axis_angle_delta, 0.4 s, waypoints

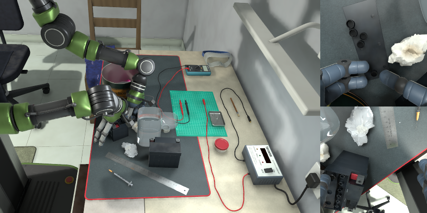R 436 -16 102, -12 13 -98, -58 -81 -4, 126, tips 0 -75 145, 12 74 147, -12 74 146. L 507 145 11, 0 0 -100, -47 -88 -1, 14, tips 0 16 129, 12 -15 131, -12 -15 131. Base. Camera 555 -709 862, 5 74 -67, 100 0 7

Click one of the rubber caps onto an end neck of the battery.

right position: -0.1 0.1 -0.1; thumb: 0.0 0.1 0.0; index: 0.0 -0.1 0.0; middle: 0.0 0.0 0.0
left position: 0.0 -0.1 -0.6; gripper: 1.4; thumb: 0.0 0.0 0.0; index: 0.0 0.0 0.0; middle: 0.0 -0.1 0.0
base: 0.0 0.0 0.0
